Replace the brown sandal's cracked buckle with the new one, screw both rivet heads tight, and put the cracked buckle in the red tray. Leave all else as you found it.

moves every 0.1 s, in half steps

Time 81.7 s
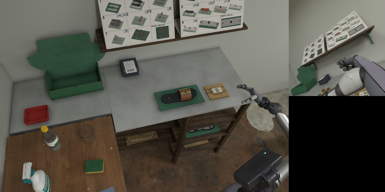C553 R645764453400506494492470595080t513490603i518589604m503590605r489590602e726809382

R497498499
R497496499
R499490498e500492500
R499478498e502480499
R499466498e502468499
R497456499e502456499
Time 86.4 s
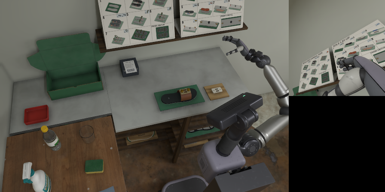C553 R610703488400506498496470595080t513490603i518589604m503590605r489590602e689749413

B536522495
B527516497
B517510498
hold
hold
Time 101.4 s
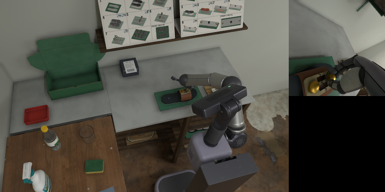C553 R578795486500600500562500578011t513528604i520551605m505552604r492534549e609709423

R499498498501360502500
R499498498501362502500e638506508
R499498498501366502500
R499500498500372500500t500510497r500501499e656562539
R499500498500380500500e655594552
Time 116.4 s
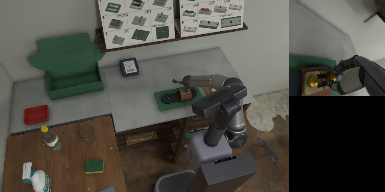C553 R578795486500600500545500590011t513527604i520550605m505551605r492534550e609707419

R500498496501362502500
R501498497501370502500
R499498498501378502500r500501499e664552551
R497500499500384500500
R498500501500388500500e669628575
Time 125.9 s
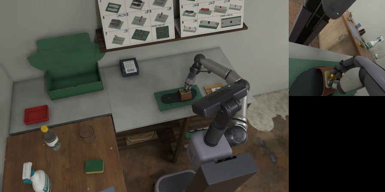C553 R579795486499600500452500412011t513528604i520551606m504552605r492536547e639749453

R496498497499422498500
R496498497499456498500
hold
hold
hold
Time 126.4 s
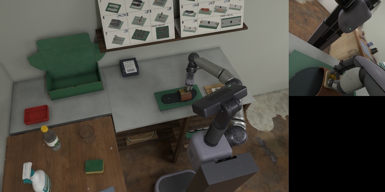C553 R579795486500600499478499403011t513528604i520551605m504552605r492536547e629750455

hold
hold
hold
R496498497
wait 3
Rt500506499i499496499m500497499
R496498497502502499500t500502500i500499500m500499500
Rt500499500i500501500m500501500
R496498497500510500500t500498500i500502500m500503500
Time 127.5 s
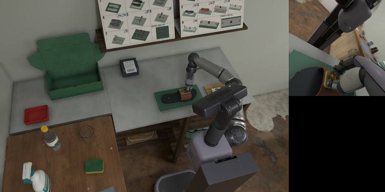C553 R578795486500600500477500403013t513526604i520552606m504552605r492536547e629749455

R498498496500532500500t500497500i500504500m500504500e530504496
R498496496500562500500
R501496497500594500500
R501496497501618502500i500502500r500499502
R500496496501632502500t500499500r500499504
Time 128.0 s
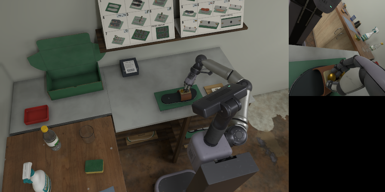C553 R578794486501600501427501432019t513524604i520556606m504556605r492535548e642748452

R500496496501638502500m501501500r500500505e607478442
R500496496501640502500t500498500r500499505
R497498495499640503500r500499504
R496498496500632504500r500499503
R495498494500624504500
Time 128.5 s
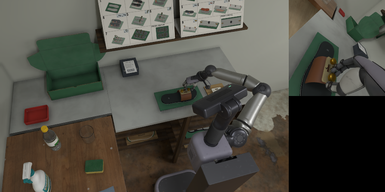C553 R578794486501600500404501527022t513522604i520556606m505557605r492534554e659740439

R494496496501616502500r500500501
R496496496501614502500r500500501
R496496497501614502500e366354424
R501496497501616502500
R502498499501620502500
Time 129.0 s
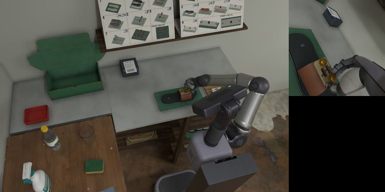C553 R578794485501600499457501590022t513522604i520556606m505557605r492534555e640712425

R501498502501628502500
R499498503503634501500e340476457
R496498502502638499500
R497500499502640499500
R496500497500640500500e399536521
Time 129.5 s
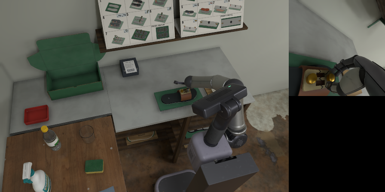C553 R578794486500600500554500584022t513522604i520556606m505557605r492534555e606706416

R494500496500638500500e429548546
R495500498500638500500e453558568
R497502499500638500500
R500502500499624498500e466560562
R499500498499604498500
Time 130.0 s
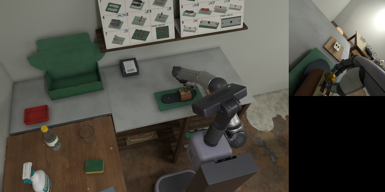C553 R578794486500600500600500500022t513522604i520556606m505557605r492534555e594717428

R500500496499570498500
R501500497
hold
hold
hold
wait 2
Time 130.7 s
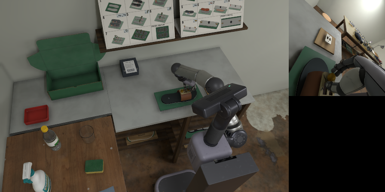C553 R578794486500600500597500478022t513522604i520556606m505557605r492534555e592722432

R502498499
hold
hold
hold
Rt500502500i500496500m500497500
R499500498t500505500i500494500m500495500
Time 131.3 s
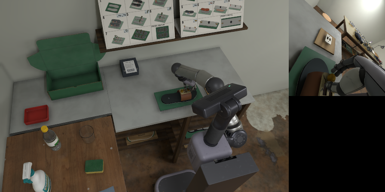C553 R578794486500600500598500478020t513523604i520555606m505556605r492534555e592722432

Rm500495500
R499500498500498500500t500504500m500496500
R499500498500496500500t500501500i500497499m500499500
R499498498500490500500t500505498i499495498m500498498r500500498
R499498498500468500500t500506498m500498498
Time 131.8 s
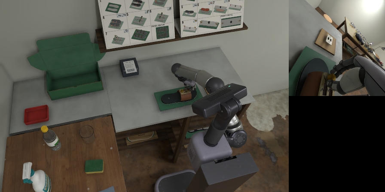C553 R578795486500600500598500482013t513526604i520551605m505552605r492534555e592722432

R499498498501440502500t500507498m500497499r500500497e516470474
R499498498501406502500i499495499
R501498497500382500500r500500498e545444451
R501498497500368500500t501507498m500497499r500500498
R500498496500362500500t501509497m500497498r500500498e576446455
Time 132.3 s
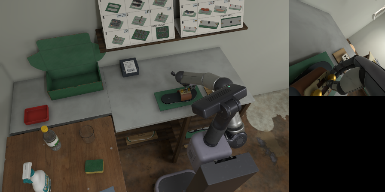C553 R578795486500600500584500555012t513526604i520550606m506551605r492534551e598712424

R500498496500360500500t501511497i499494498m500496498r500500498
R500498496500360500500r500500498e605466477
R500498496500362500500i499493498r500500498
R498498496501364502500r500501498e635500511
R499498498501370502500
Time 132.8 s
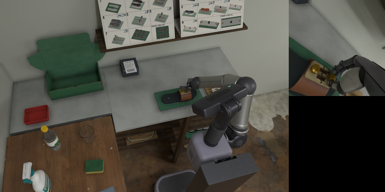C553 R578794485500600499495501600011t513527604i520551606m506551605r492535548e620706419

R499500498501376502500
R499500498500382500500e671592565
R500500500500388500500r500501499
R503498501501392502500
R504498503503390501500
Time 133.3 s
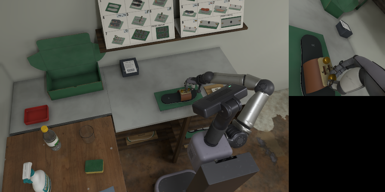C553 R578795485500600499421501561011t512527604i520549606m506552605r492536547e654724432

R503498501503386501500
R503498501503378501500
R501500502500370500500
R498500501500364500500
R498500501498360501500e418544565
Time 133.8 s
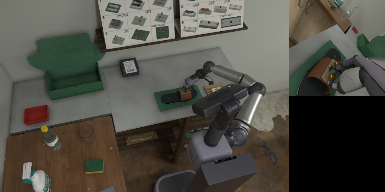C553 R579794486501600500404501474011t513528604i520550606m506552605r492536547e656744444

R498500501498358501500
R496500500498358501500
R496500500500370500500
R496500500500388500500
R496496497499420498500
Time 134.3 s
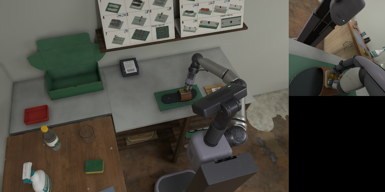C553 R579795486498600500465499406010t513528604i520550606m506552605r492536547e635749454

R496492497501456497500
R496490497t501507498i499494498
Rt501505499i499495498m499495499
hold
Rt501506498m499496499
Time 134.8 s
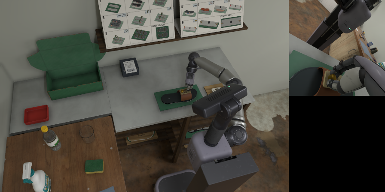C553 R578793486499600500477500403011t513526604i520549605m505551605r492536547e630749455

Ri500497499m500497499
hold
Rm500498499r500500501
Ri499497499
Rm500497499
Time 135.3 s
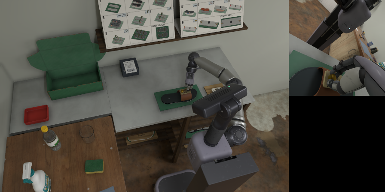C553 R578793486500600500477500403011t513527604i520549605m505551605r492536548e630749455

R498498496
Rr500500499
hold
hold
R498486496
R499474498500502500500
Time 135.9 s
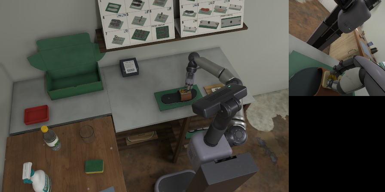C553 R578792486500600500477500403011t513527604i520549605m505551605r492536547e630749455

R510452502500514500500
R529440510500530500500e530484489
R568452524500552500500e567490482
R605476537500568500500e596502477
R632496546500580500500
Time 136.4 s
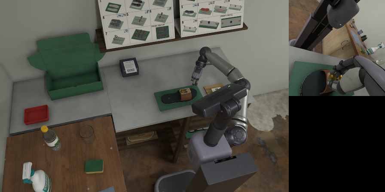C553 R591784491500600500447500415011t513527604i520549605m505551605r492536547e639746452

R641506550500584500500
R642508552500584500500t500508498i499496499m500496498
R641510550500584500500t500509498m500495498
R639510550500584500500t500508498m500496498
R632510546500586500500t500507498
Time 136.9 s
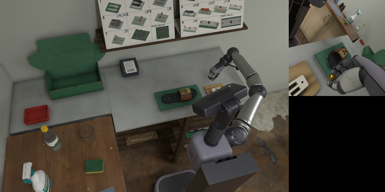C553 R622786502499600500407499463011t513527604i520549605m505551605r492536547e659749444

R620516543500586500500i499497499
R604526538499586498500t501506498m500497499
R573550526499584498500e559532453
R544568516502584499500t501507498
R519578506502584499500t501509497i500496498m500496498
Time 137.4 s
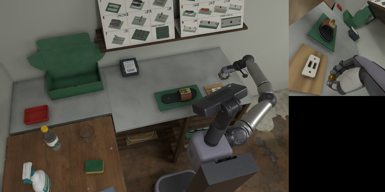C553 R640796509500600499403500526011t513527604i520549605m505551605r492536547e672754435

R504574500502584499500t501510497i500495498m499495498
R496566497500584500500
R496558497500582500500
R497546499501570502500m500495498
R497536499503556501500
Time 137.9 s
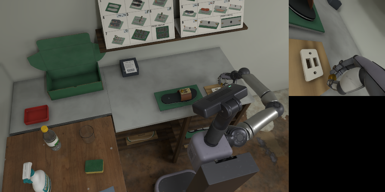C553 R640810509500600499434501575010t513527604i521549605m505551605r492536547e681760424

R497524499503534501500
R496516497t501509498
Rt500506499i499497500m500497499
hold
Ri499497499
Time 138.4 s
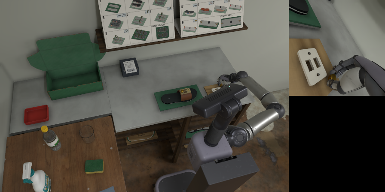C553 R640813509500600500443500582011t513527604i520549606m505551605r492536547e682761422

hold
Rt501505499i499498499r500500501
Rm500497499
Rr500500502
hold
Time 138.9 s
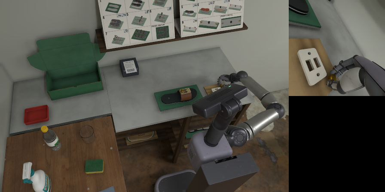C553 R640813509500600500443500582011t513526605i520549605m505551605r492536549e682761422

R498498501r500499501
Rm500498499
hold
hold
Rt500503499i500499500
R499498498500502500500t500501500m500499500
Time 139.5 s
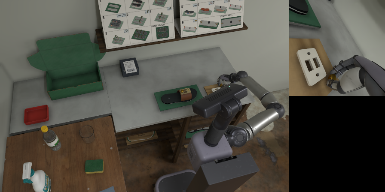C553 R640813509500600500443500582011t513527605i520550606m505552605r492535549e682761423

Rt500499500i500501500m500501500
R497496499500504500500t500498500i500502500m500502500
R497486499500516500500t500497500i500504500m500504500
R497470499500532500500t500496500i500505500m500505500
R499444498500554500500t500495500i500507500m500505500r500499503
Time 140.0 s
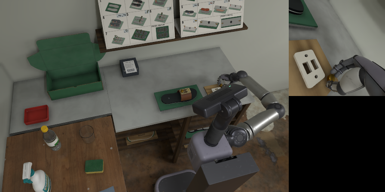C553 R640811510500600500450500587018t513523605i520553606m505555605r492535549e682761422

R496416497500572500500t500497500r500499504
R481390494500584500500r500499505
R460376486500588500500e476448523
R420400470500590500500r500500503
R383436458500590500500
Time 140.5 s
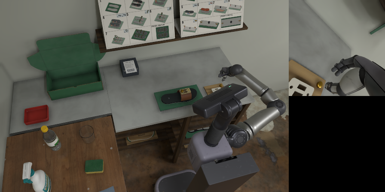C553 R634790507499600499506501600026t513520605i520559606m505559605r492534554e679753424

R358470448500590500500
R348488446502590499500e376406579
R347498444500590500500e352418580
R347500444500590500500e335436573
R347500444500590500500e321446558
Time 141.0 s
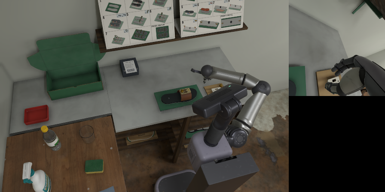C553 R603786496500600500567501574026t513520605i520559606m505559605r492534556e653733440

R351500442500588500500e309448533
R362500446500588500500e308454508
R378500453500588500500e318466488
R400498460500590500500e337484478
R420498468500586500500e361498475
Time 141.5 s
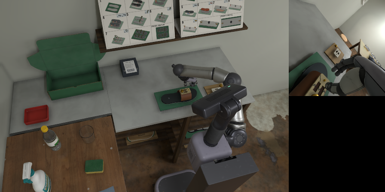C553 R575787486500600499599500516026t513520605i520559606m505559605r492534556e613725442

R442496477500574500500e395508478
R462498486500556500500e428512485
R479498490501534502500
R491498496
hold
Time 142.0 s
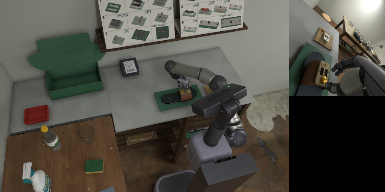C553 R567786483500600500597500477026t513520605i520559606m505559605r492534556e598726439

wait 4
R501500497
hold
hold
hold
R502510499t500501500i500498500m500499500
R500520500e490502498
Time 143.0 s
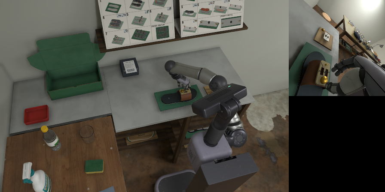C553 R567787483499600500597501477025t513520605i520558606m505558605r492534556e598726439

R499534498e484504495
R499538498e478502491
R499534498e480502492
R499524498e484502495
hold
